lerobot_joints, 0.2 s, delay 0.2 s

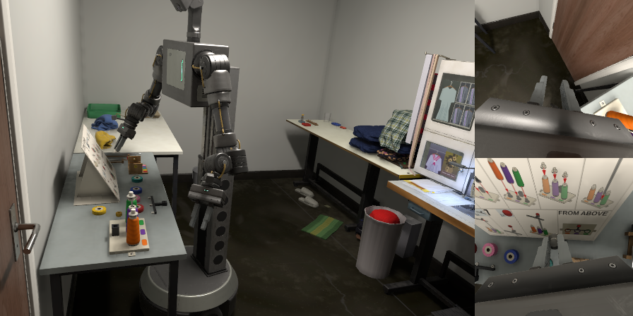R joints 2 38 -52 133 2 -86 -124, 350 -198 168, 48 4 -88, 7 -100 0, 15. L joints -4 18 68 99 -63 -60 -137, 329 699 187, 49 41 -77, 64 -77 0, 28. Torso joints 925. Base. Camera 795 1604 750, -52 -80 -31, -85 52 9
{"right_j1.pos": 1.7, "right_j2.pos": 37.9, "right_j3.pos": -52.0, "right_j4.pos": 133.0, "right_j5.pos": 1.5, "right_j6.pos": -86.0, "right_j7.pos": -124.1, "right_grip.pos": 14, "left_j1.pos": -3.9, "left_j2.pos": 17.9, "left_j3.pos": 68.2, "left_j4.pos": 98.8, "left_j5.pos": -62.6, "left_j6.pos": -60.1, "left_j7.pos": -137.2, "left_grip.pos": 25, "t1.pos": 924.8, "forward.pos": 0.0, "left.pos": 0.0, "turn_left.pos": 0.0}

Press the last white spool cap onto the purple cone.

{"right_j1.pos": 5.3, "right_j2.pos": 30.3, "right_j3.pos": -52.5, "right_j4.pos": 130.4, "right_j5.pos": 3.1, "right_j6.pos": -91.0, "right_j7.pos": -128.8, "right_grip.pos": 6, "left_j1.pos": -3.9, "left_j2.pos": 17.8, "left_j3.pos": 68.3, "left_j4.pos": 99.1, "left_j5.pos": -63.0, "left_j6.pos": -60.2, "left_j7.pos": -136.8, "left_grip.pos": 25, "t1.pos": 924.4, "forward.pos": 0.0, "left.pos": 0.0, "turn_left.pos": 0.0}
